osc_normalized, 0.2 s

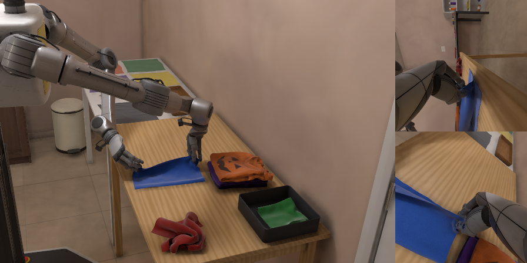R 658 4 827, 0 -37 -93, 0 93 -37, 0, tips 18 48 132, 25 60 135, 6 59 134, -11 55 131. L 427 -6 823, 77 -30 -56, 24 95 -18, 0, tips 18 -48 132, 25 -61 136, 6 -58 135, -11 -54 131. Base. Camera 263 -1555 1747, 23 87 -44, 97 -23 4

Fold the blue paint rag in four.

[-0.001, 0.034, -0.060, -0.046, 0.000, -0.001, 1.00, 0.000, 0.000, 0.000, 0.000, 0.000, 0.000, 0.000, 0.000, 0.000, 0.000, 0.000, 0.000, 0.001, 0.032, -0.053, -0.019, -0.023, -0.028, 1.00, 0.000, 0.000, 0.000, 0.000, 0.000, 0.000, 0.000, 0.000, 0.000, 0.000, 0.000, 0.000, 0.000, 0.000, 0.000]
